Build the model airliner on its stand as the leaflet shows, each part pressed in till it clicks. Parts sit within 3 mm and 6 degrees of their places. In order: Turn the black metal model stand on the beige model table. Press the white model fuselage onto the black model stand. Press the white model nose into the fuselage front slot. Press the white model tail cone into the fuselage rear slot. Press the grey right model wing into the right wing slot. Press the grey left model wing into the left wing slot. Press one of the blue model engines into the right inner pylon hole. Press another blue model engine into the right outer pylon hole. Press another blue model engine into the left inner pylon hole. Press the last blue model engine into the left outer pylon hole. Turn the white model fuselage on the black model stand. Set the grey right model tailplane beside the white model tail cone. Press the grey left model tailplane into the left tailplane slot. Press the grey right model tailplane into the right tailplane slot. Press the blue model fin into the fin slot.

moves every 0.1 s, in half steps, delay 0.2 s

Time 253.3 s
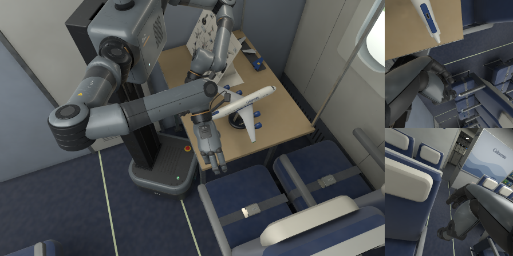C557 R507689337523595480505478403062t517507623i527586625m506586624r487540567e420626329 L472712403433516427483402494016t517470624i525437625m506437624r487460567e520673522

hold
Lt500501500i500499501
Lt500509502i501489503m500507494
Lt499524502i502474503m500518479
Lt500536499i504465499m500520462
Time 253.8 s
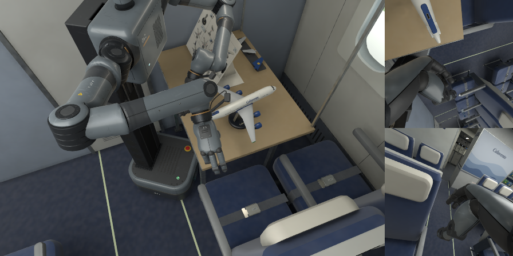C557 R507689337523595480505478403062t517507623i527586625m506586624r487540567e420626329 L472712404433516427483402494019t517471624i525434626m506438623r487460567e520673522

Lt500535496i503469496m500512460
Lm500502472
Lm500499487
hold
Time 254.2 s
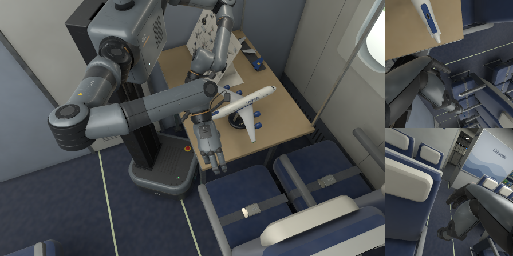C557 R507689337523595480505478403062t517507623i527586625m506586624r487540567e420626329 L472712404433516427483402494068t517511622i529395624m506456578r487460567e520673522

hold
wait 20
L522492509506500498500t500490502i500503501
L549484516511500496500t500484502i499508502
L573478524511502494500t500483497i499511501
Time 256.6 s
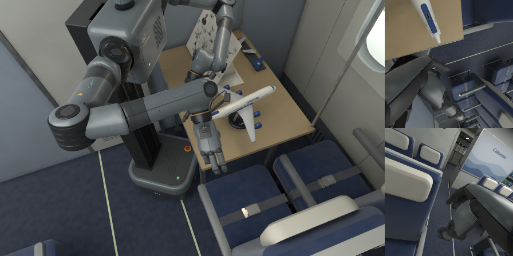C557 R506689337523595480505478403062t517507623i527586625m506586624r487540567e420626329 L473711404434517427483402492069t517512622i529395624m506457575r487460567e521672522

L588476530510504492500t500487493i499512500
L595476533510506492500t500488487i499510497
L597480537512506493500t500488487i499511490
L598490545515504494500t500489491i499513485
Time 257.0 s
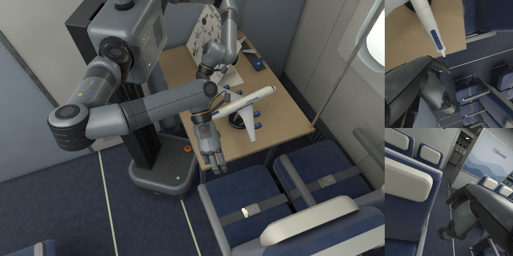C557 R507689337523595480505478403062t517507623i527586625m506586624r487540567e420626329 L488707410433525430478403486044t517493619i528408625m506457575r487460567e521665528

L593498551517502494500i499510487
L591504556519500493500t500497499i499509493
L590506559518500491500t501495499i500501500m500500499
L587508562518500491500t502484496i499512495m500500497r500499498
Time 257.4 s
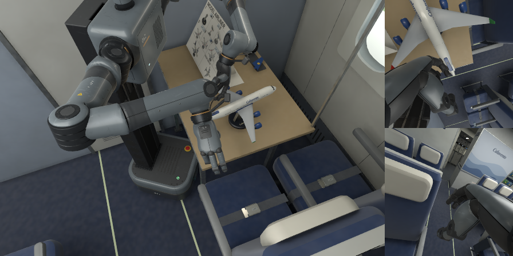C557 R507689337523595480505478403062t517507623i527586625m506586624r487540567e420626329 L509705420433536435474407476025t517481608i527423610m506457575r487460567e521658533

L585512565520500491500t501498499i500504498m500500499r500499500
L582516566520498491500t501491497i499514494m500500498r500500498
L578518567520498491500t499508502i500496502m500500502r500500501
L576520572520496491500
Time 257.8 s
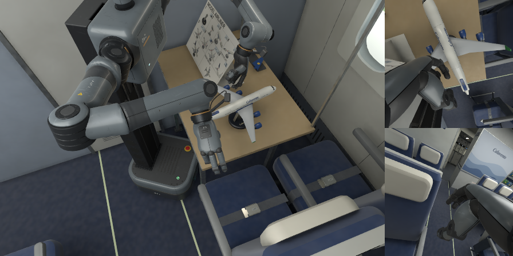C557 R507689337523595480505478403062t517507623i527586625m506586624r487540567e420626329 L527708434436548441468413463012t518473606i526432607m506457574r487459566e520653537

L572522576520496491500e496476512
L569522577519496489500
L567524578521496488500
L564526581521494488500
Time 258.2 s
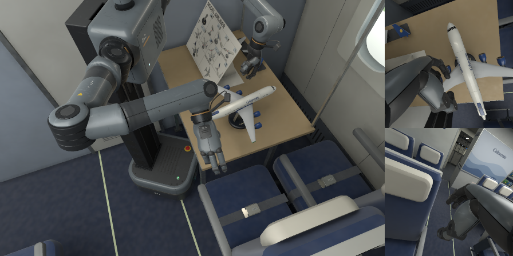C557 R507689337523595480505478403062t517507623i527586625m506586624r487540567e420626329 L545713452442562448463422449020t517479608i526428609m506457575r487459566e519649540

L558528583520492486500
L555530586520492484500
L549532587520490486500
L544532590520488486500
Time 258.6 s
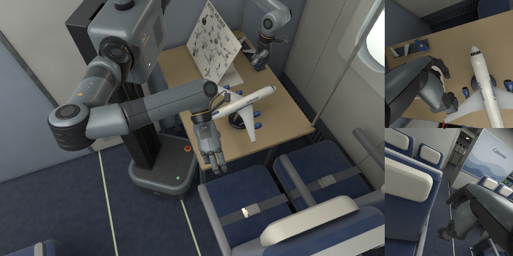C557 R507689337523595480505478403062t517507623i527586625m506586624r487540567e420626329 L557718468449573454460433437020t517479608i526428609m506456575r487459566e517647543

L537534591520488484500
L532536593522486484500
L526538593522484484500
L520540595520480484500
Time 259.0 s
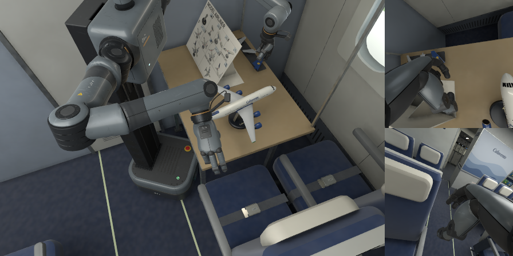C557 R507689337523595480505478403062t517507623i527586625m506586624r487540567e420626329 L567727491463585463460450423020t517479608i526428609m506456575r487459566e514646548

L514542595520478484500
L507542593522476484500
L498546594522474485500
L489548593522472485500
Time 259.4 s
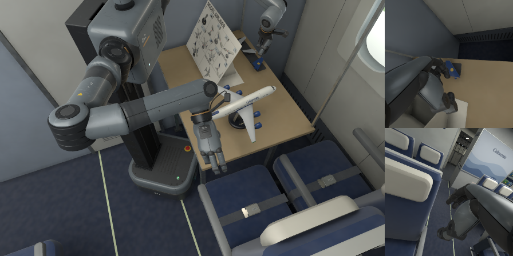C557 R507689337523595480505478403062t517507623i527586625m506586624r487540567e420626329 L571735509476593471467464413020t517479608i526428609m506456575r487459566e510646553

L482548592520470486500
L475548590521466488500
L473548589522464490500e497508503
L476546581521468492500e498514501
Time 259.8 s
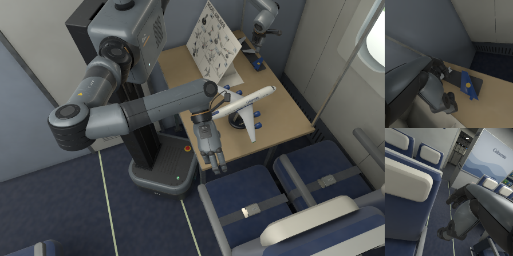C557 R507689337523595480505478403062t517507623i527586625m506586624r487540567e420626329 L568747532493599485489484402020t517479608i526428609m506456575r487459566e507648556

L481544571521470492500e499522498
L484538550517476494500e505524492
L488530532515482494500
L495516517
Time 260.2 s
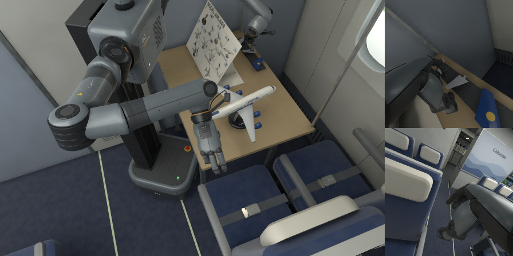C557 R507689337523595480505478403062t517507623i527586625m506586624r487540567e420625329 L564756547499600497508497400020t517479608i526428609m506456575r487459566e507652555

hold
hold
hold
hold
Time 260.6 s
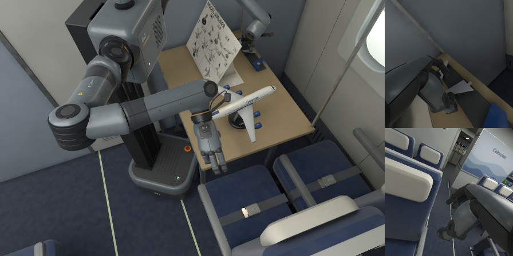C557 R507689337523595480505478403062t517507623i527586625m506586624r487540567e420625329 L563759550501600502514502401020t517479608i526428609m506456575r487459566e508653554

hold
L501500497
hold
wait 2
L491508505501498502500
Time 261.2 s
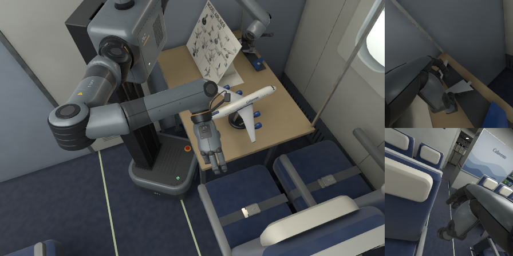C557 R507689337523595480505478403062t517507623i527586625m506586624r487540567e420625329 L563759550501600502514502401020t517479608i526428609m506456575r487459566e508653554

L484518508501496502500
L482522509501496502500
L486518507501496502500
L491510505
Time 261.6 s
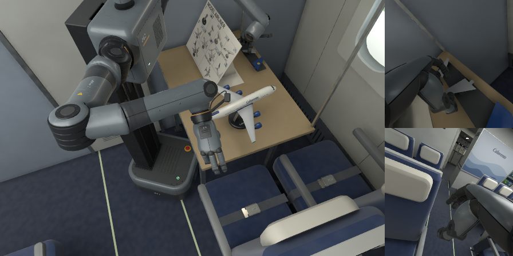C557 R507689337523595480505478403062t517507623i527586625m506586624r487540567e420625329 L560762551500600502516502401020t517479608i526428609m506456575r487459566e507655554

hold
hold
L500514500
L500528500502502499500
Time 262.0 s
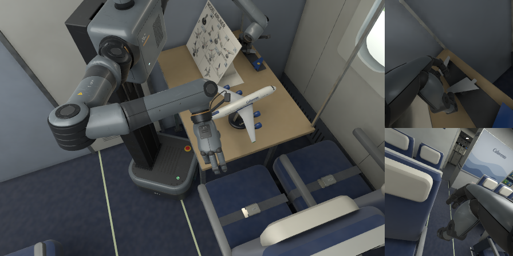C557 R507689337523595480505478403062t517507623i527586625m506586624r487540567e420625329 L560763552499600502517502401020t517479608i526428609m506456575r487459566e507656554

L499530498
L499524498
L500514500
hold
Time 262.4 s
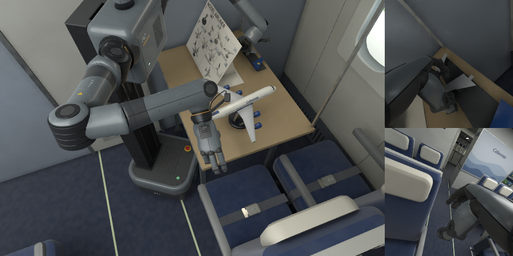C557 R507689337523595480505478403062t517507623i527586625m506586624r487540567e420625329 L559769552499600503516503401020t517479608i526428609m506456575r487459566e509659552

hold
Lt500497500i500503500
Lt500495500i500505500
hold
Li500505500
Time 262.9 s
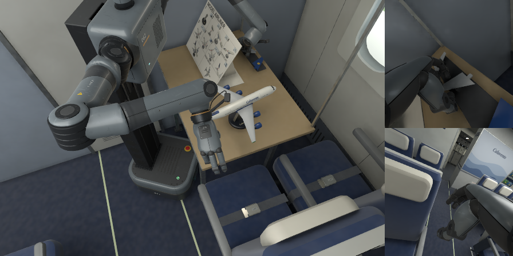C557 R507689337523595480505478403062t517507623i527586625m506586624r487540567e420625329 L560769552500600503516503401016t517476608i526431609m506456575r487459566e509660552

Li500505500
Lt500499500i500505500
Lt500498500i500505500
Lt500497500i500505500
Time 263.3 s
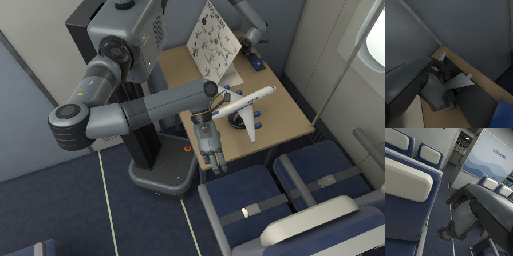C557 R507689337523595480505478403062t517507623i527586625m506586624r487540567e420625329 L560769552500600503516503401011t517474608i525436609m506456575r487459566e509660552

Lt500496500i500505500
Lt500499499i500501499m500500499
Lt501497498i500503498m500500497r500500497
hold
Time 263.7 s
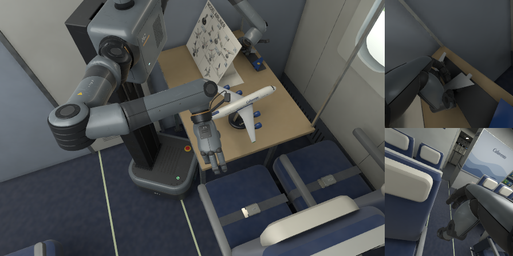C557 R507689337523595480505478403062t517507623i527586625m506586624r487540567e420625329 L559769552500600503516503401008t517472608i525439610m506456575r487459566e509660552

L500498500t501496498i500504498m500500497r500500497
L500492500m500500497r500500497
L500482500i500505498m500500497r500500497
L500470500t500497500m500500497
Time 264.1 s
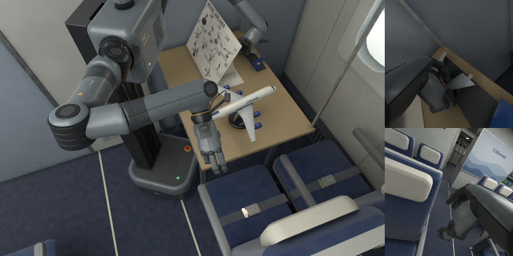C557 R507689337523595480505478403062t517507623i527586625m506586624r487540567e420625329 L559768552500600503516503401006t517471607i525441608m506456571r487459562e508659552

L501462502m500500497r500500497
L500462500
L500466500t501496499i500504499m500500497r500499498
L500480500
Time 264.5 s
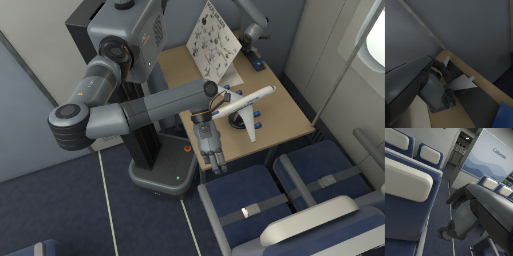C557 R507689337523595480505478403062t517507623i527586625m506586624r487540567e420625329 L560761552500600503516503401005t517471608i525441608m506456568r487459559e507655555

hold
L500500500
hold
Rt500504500i500497500m500497500 L501498497498498501500
Rt500510500i499491500m500492500 L508486482492492503500
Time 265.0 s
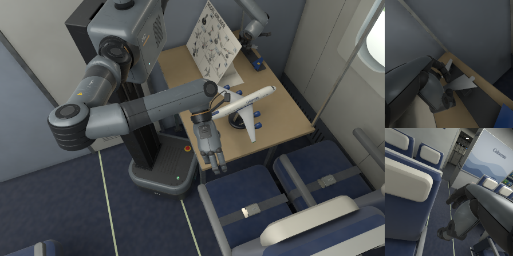C557 R507689337523595480505478403062t517507623i527586625m506586624r487540567e420625329 L560759552500600503516503401005t517471608i525441609m506456566r487458558e507653555

Rt500513500i499488500m500488500 L520474463484484504500
Rt500512500i499488500m500488500 L532462441474478505500
Rt500510500i499488500m500488500 L536454429470478507500
Rt500509500i499490500m500490500 L538450418470478507500
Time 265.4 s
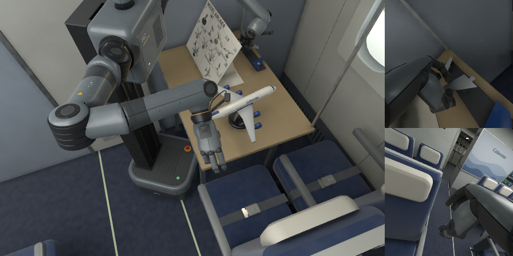C557 R506689337523595480505478403040t517518623i526575625m506575625r487540567e420625329 L563754544497600492526493404005t517471608i525441609m506456566r487458558e508652554

Rt500508500i500495500m500495500 L533450411472476506500
Rt500502500i500496500m500497500 L525454406477474506500
Rt500503500 L517458402481472507500
Rt501506499i500495499m500495499r500500499 L512460398485470506500
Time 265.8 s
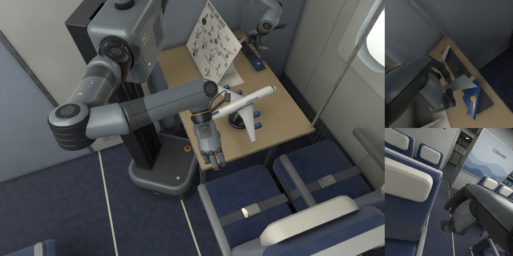C557 R507689337523595480505478403023t517527623i525566625m506566625r487540567e420625329 L570744527496596473541477412005t517471608i525441609m506456566r487458558e512653550

R497500503t500501500i500499500m500499500r500500501 L505462396487470505500
R485502518508498504500t501506499i500497499m500496499r500500499 L499462394489472506500
R471506536518494508500t500498500i500502500m500502500r500500501 L494464396489472506500
R464516554530490512500 L489464395491472505500
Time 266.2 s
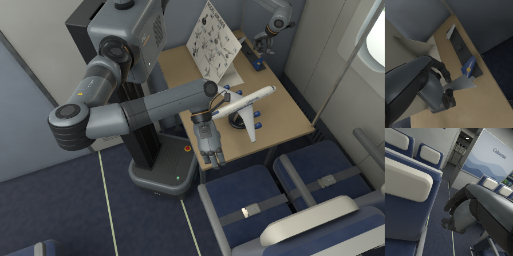C557 R506689337523595480505479402016t517530623i525563624m506563624r487540567e419625329 L572736505499593462560470426005t517471608i525441609m506456566r487458558e517655542

R465530566540486517500 L483466395492472507500
R476544568546484521500t500499501 L480468394494470507500
R490552561547484523500 L479468395494470507500e515500467
R505558554549484523500 L476468394494472507500
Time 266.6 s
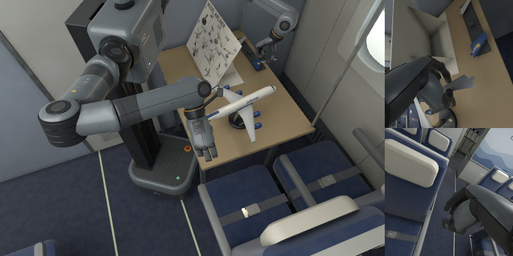C557 R498696352511599509516507402019t517529623i525565624m506565624r487540567e414623330 L569727479504590457577470444005t517471608i525441609m506456566r487458558e521656535

R512564549551482522500 L472470395496472506500
R518566543551482522500 L466474395498472505500
R523566539549484523500 L460474397498472505500
R529568534548484521500 L458474398498472507500
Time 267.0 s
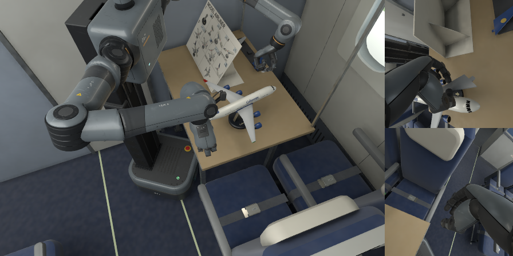C557 R499709364491589544523545414019t517529624i525565624m506565624r487540567e420629328 L564721456510589456589472463005t517471608i525441609m506456566r487458558e524657527

R534570528548484521500 L455476399498472507500
R539570524548484521500 L451480401498474507500
R543568518548484521500 L447484402501474508500
R547566513546484521500e583582518 L441488404501472508500
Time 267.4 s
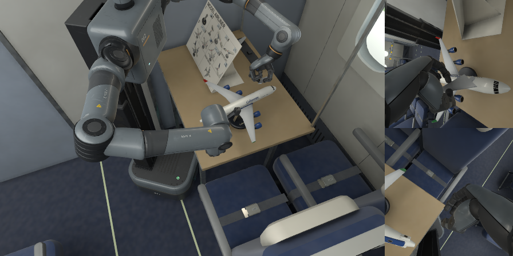C557 R506722372471565570522576438019t517529624i525565624m506565624r487540567e434642327 L554716434514590458596477482005t517471608i525441609m506456566r487458558e526658518

R551560505546484520500 L436492406503474508500
R555548493540486517500 L437498415505476509500
R556540479535488515500 L438504423507476508500
R544526482528490513500 L432512425510476509500
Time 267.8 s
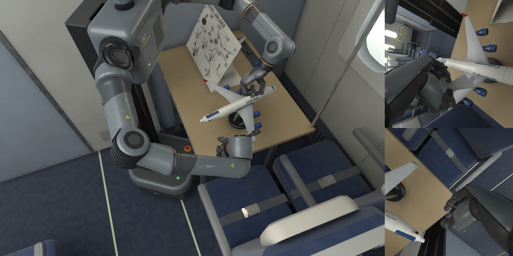C557 R516734373453533582514594470019t517529624i525565624m506565624r487540567e452660333 L542714414516592464599483500005t517471608i525441609m506456566r487458558e527660506

R526514490521492510500 L424520428512478510500
R511506496512496504500 L421532435517480511500
L422544445519484512500
L428550454521488511500
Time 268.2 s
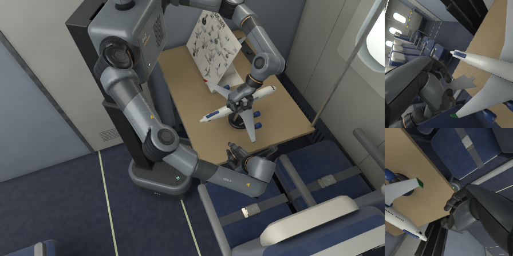C557 R523737371446516583508599487019t517529624i525565624m506565624r487540567e465670343 L528718400515596474598489514005t517471608i525441609m506456566r487458558e525662493

R499500498 L435552462521490511500
L445550471521490510500
L453548477518490508500
L460540485513490506500
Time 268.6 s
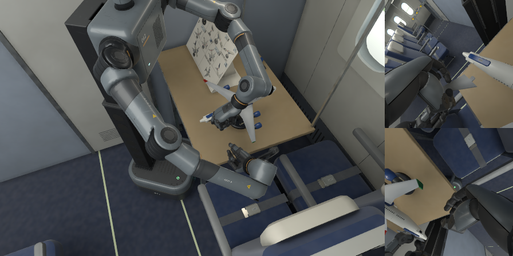C557 R522737371447515583508599487019t517529624i525565624m506565624r487540567e465670343 L512730390507600494597495523005t517471608i525441609m506456566r487458558e520667478

L468532493510490505500
L480520499508492504500
L493508498
hold
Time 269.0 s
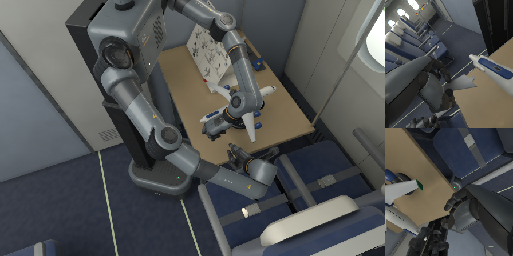C557 R522737371447515583508599487019t517529624i525565624m506565624r487540567e465670343 L505738388502600503596497529005t517471608i525441609m506456566r487458558e516671473

hold
L495500508498500501500
L491500516497500503500
L490502519499500504500
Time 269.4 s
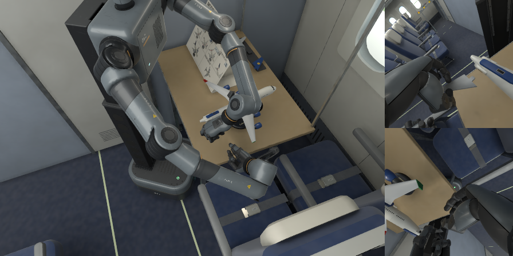C557 R523737371447515583508599487019t517529624i525565624m506565624r487540567e465670343 L505738389502600503596497529005t517471608i525441609m506456566r487458558e516671473

L491502516499500504500
hold
hold
hold
